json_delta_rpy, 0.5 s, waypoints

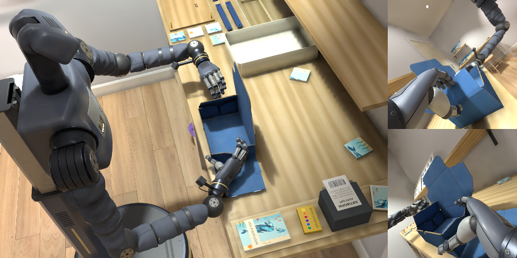R 479 -1 844, -5 99 -16, 93 10 35, 96, tips 16 -12 121, 21 113 117, 5 119 115, -7 122 112, -28 116 93. L 509 229 888, 21 -67 -72, 0 73 -68, 55, tips 15 -12 124, 22 -81 125, 4 -82 126, -13 -83 121, -27 -84 109. Base. Camera 350 -924 2030, 3 66 -75, 97 -19 -13

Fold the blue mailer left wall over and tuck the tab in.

{"right": {"position": {"x": 5.3, "y": -0.1, "z": -3.3}, "rotation": {"roll": 0.2, "pitch": 2.4, "yaw": 0.0}, "thumb": {"thumb_x": -1.1, "thumb_y": 2.2, "thumb_z": 0.8}, "index": {"index_x": -0.1, "index_y": -0.7, "index_z": 2.3}, "middle": {"middle_x": -0.7, "middle_y": -3.8, "middle_z": 4.1}, "ring": {"ring_x": -5.7, "ring_y": -8.1, "ring_z": 5.4}, "little": {"little_x": 0.0, "little_y": -4.6, "little_z": 3.7}}, "left": {"position": {"x": 1.2, "y": 0.0, "z": -1.1}, "rotation": {"roll": 0.0, "pitch": 0.1, "yaw": 0.0}, "grip": 0.58, "thumb": {"thumb_x": 0.1, "thumb_y": 0.0, "thumb_z": 0.0}, "index": {"index_x": -0.6, "index_y": -0.9, "index_z": 0.1}, "middle": {"middle_x": 0.0, "middle_y": -0.2, "middle_z": 0.0}, "little": {"little_x": 0.4, "little_y": 0.1, "little_z": 0.8}}}
